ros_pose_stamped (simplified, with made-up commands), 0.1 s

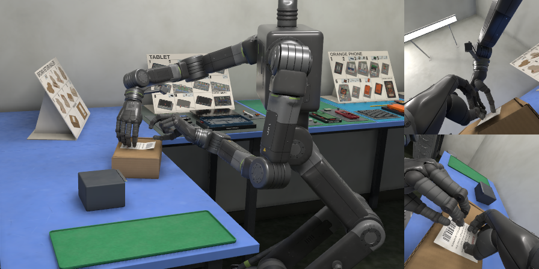R 489 -30 84, 1 2 -100, 8 100 2, 27, tips 15 26 124, 21 66 125, 4 69 126, -12 67 121, -28 69 109. L 419 -36 122, 94 3 -34, -34 -1 -94, 26, tips 15 -26 124, 24 -68 125, 6 -67 125, -10 -40 66, -22 -39 59. Base. Camera 290 1723 623, -2 -96 -28, -100 1 4
right_pose: {position: {x: 0.4888, y: -0.0298, z: 0.0843}, orientation: {x: 0.038, y: 0.999, z: 0.008, w: 0.005}}
right_gripper: {position: 0.0270}
right_thumb: {thumb_x: 0.0152, thumb_y: 0.0257, thumb_z: 0.1242}
right_index: {index_x: 0.0208, index_y: 0.0661, index_z: 0.1250}
right_middle: {middle_x: 0.0040, middle_y: 0.0693, middle_z: 0.1256}
right_ring: {ring_x: -0.0123, ring_y: 0.0668, ring_z: 0.1211}
right_little: {little_x: -0.0276, little_y: 0.0690, little_z: 0.1095}
left_pose: {position: {x: 0.4193, y: -0.0359, z: 0.1219}, orientation: {x: -0.588, y: 0.569, z: -0.401, w: 0.413}}
left_gripper: {position: 0.0263}
left_thumb: {thumb_x: 0.0152, thumb_y: -0.0260, thumb_z: 0.1242}
left_index: {index_x: 0.0236, index_y: -0.0675, index_z: 0.1250}
left_middle: {middle_x: 0.0061, middle_y: -0.0670, middle_z: 0.1249}
left_ring: {ring_x: -0.0099, ring_y: -0.0400, ring_z: 0.0658}
left_little: {little_x: -0.0217, little_y: -0.0391, little_z: 0.0592}
base: {forward: 0.0000, left: 0.0000, turn_left: 0.000}

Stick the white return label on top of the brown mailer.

right_pose: {position: {x: 0.4872, y: -0.0353, z: 0.0713}, orientation: {x: 0.036, y: 0.999, z: 0.005, w: -0.001}}
right_gripper: {position: 0.0373}
right_thumb: {thumb_x: 0.0116, thumb_y: 0.0152, thumb_z: 0.1259}
right_index: {index_x: 0.0208, index_y: 0.0663, index_z: 0.1250}
right_middle: {middle_x: 0.0040, middle_y: 0.0688, middle_z: 0.1266}
right_ring: {ring_x: -0.0125, ring_y: 0.0672, ring_z: 0.1218}
right_little: {little_x: -0.0277, little_y: 0.0689, little_z: 0.1095}
left_pose: {position: {x: 0.3823, y: -0.0355, z: 0.1196}, orientation: {x: -0.588, y: 0.569, z: -0.400, w: 0.412}}
left_gripper: {position: 0.0397}
left_thumb: {thumb_x: 0.0152, thumb_y: -0.0195, thumb_z: 0.1242}
left_index: {index_x: 0.0236, index_y: -0.0739, index_z: 0.1250}
left_middle: {middle_x: 0.0060, middle_y: -0.0739, middle_z: 0.1249}
left_ring: {ring_x: -0.0099, ring_y: -0.0400, ring_z: 0.0657}
left_little: {little_x: -0.0213, little_y: -0.0390, little_z: 0.0586}
base: {forward: 0.0001, left: 0.0000, turn_left: 0.000}
